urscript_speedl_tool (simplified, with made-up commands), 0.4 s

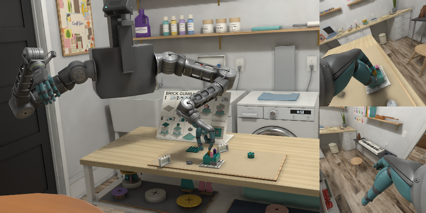R -456 252 1486, 42 91 3, 6 0 -100, 96, tips 15 -12 123, 21 106 124, 4 106 125, -13 107 122. L 176 555 1591, -5 95 -29, -90 8 42, 11, tips 15 -28 124, 15 -65 125, 7 -43 74, -10 -40 66. Base. Camera 645, -1 21 98, 100 7 0

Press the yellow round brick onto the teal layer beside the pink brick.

right: speedl(in_tool([0.000, 0.000, 0.000, 0.00, 0.00, 0.00]), a=5)
right: rq_move(0)
right: set_thumb([0.000, 0.000, 0.000])
right: set_index([0.000, 0.000, 0.000])
right: set_middle([0.000, 0.000, 0.000])
right: set_ring([0.000, 0.000, 0.000])
left: speedl(in_tool([0.012, -0.005, -0.026, 0.00, 0.00, 0.00]), a=5)
left: rq_move(225)
left: set_thumb([0.000, 0.000, 0.000])
left: set_index([0.000, 0.000, 0.000])
left: set_middle([0.000, 0.000, 0.000])
left: set_ring([0.000, 0.000, 0.000])
set_base([0.000, 0.000, 0.000])
